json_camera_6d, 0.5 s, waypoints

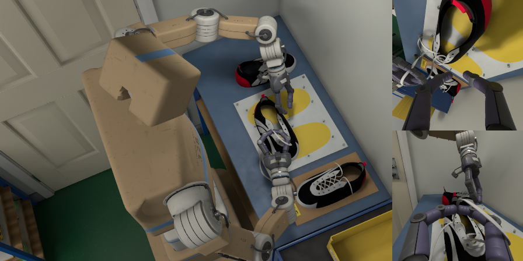R 264 -3 1657, -9 -92 39, 99 -13 -8, 0, tips 0 -8 131, 0 5 132. L 323 -80 1697, 32 80 51, 57 -59 58, 20, tips 0 19 146, 0 -18 146. Base. Camera 1660, -12 -41 -90
{"right": {"position": [0.264, -0.003, 1.657], "rotation": [-0.121, -0.380, -0.917, 0.989, -0.126, -0.078], "gripper": 0.000, "thumb": [0.000, -0.008, 0.131], "index": [0.000, 0.005, 0.132]}, "left": {"position": [0.323, -0.080, 1.697], "rotation": [-0.761, -0.104, 0.641, 0.567, -0.588, 0.577], "gripper": 0.020, "thumb": [0.000, 0.019, 0.146], "index": [0.000, -0.018, 0.146]}, "base": [0.000, 0.000, 0.000]}

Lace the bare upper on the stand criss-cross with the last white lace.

{"right": {"position": [0.266, -0.006, 1.659], "rotation": [-0.107, -0.322, -0.941, 0.977, -0.208, -0.040], "gripper": 0.000, "thumb": [0.000, -0.001, 0.127], "index": [0.000, -0.005, 0.125]}, "left": {"position": [0.323, -0.080, 1.697], "rotation": [-0.761, -0.103, 0.641, 0.567, -0.587, 0.578], "gripper": 0.020, "thumb": [0.000, 0.019, 0.146], "index": [0.000, -0.018, 0.146]}, "base": [0.000, 0.000, 0.000]}
